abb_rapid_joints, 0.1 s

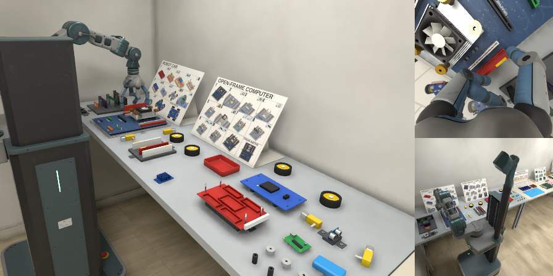R joints 3 83 51 67 1 61 -87, 256 -506 71, -1 -1 -100, 100 1 -1, 0, tips 0 8 145, 73 0 161, 0 -22 98, -73 0 161. Torso joints 586. Base. Camera -1248 165 558, 73 -57 -39, -60 -80 5
MoveAbsJ [3.3,82.9,50.7,67.3,0.7,61.4,-87.2], vmax, fine, tool0;
g_MoveTo 0.0;
Set_thumb [0.0,7.8,145.5];
Set_index [73.2,0.0,160.6];
Set_middle [0.0,-21.9,98.4];
Set_ring [-73.4,0.0,160.6];
Set_torso [586.0];
Set_base [0.0,0.0,0.0];

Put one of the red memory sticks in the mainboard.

MoveAbsJ [3.3,83.0,51.1,67.5,0.7,60.9,-87.2], vmax, fine, tool0;
Set_thumb [0.0,10.3,143.9];
Set_index [54.7,0.0,162.0];
Set_middle [0.0,-23.9,98.8];
Set_ring [-54.2,0.0,161.7];
Set_base [0.2,0.0,0.0];
